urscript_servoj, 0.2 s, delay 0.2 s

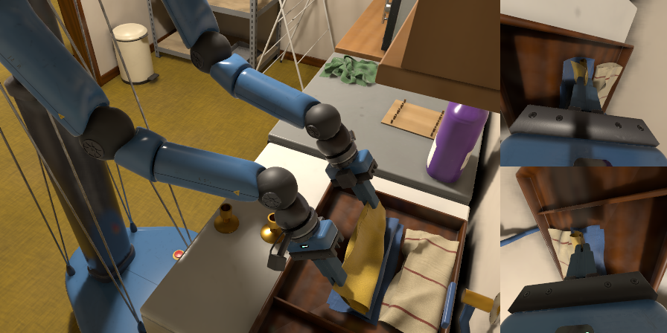R joints -12 27 61 -9 -50 -75, 718 -110 923, 62 1 -79, -79 -1 -62, 2. L joints -12 27 60 -10 -50 -74, 720 114 923, 61 1 -79, 79 0 61, 3. Torso joints 795. Base. Camera 778 -584 1610, -35 66 -67, 88 47 0
servoj([-0.2055, 0.4658, 1.0563, -0.1561, -0.8745, -1.3152]) # right
rq_move(249) # right
servoj([-0.2038, 0.4734, 1.0452, -0.1744, -0.8770, -1.2925]) # left
rq_move(246) # left
set_torso([0.795])
set_base([0.000, 0.000, 0.0000])

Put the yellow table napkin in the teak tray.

servoj([-0.2067, 0.4571, 1.0479, -0.1369, -0.9259, -1.3245]) # right
rq_move(247) # right
servoj([-0.2079, 0.4621, 1.0394, -0.1595, -0.9244, -1.2975]) # left
rq_move(245) # left
set_base([0.000, 0.000, -0.0002])
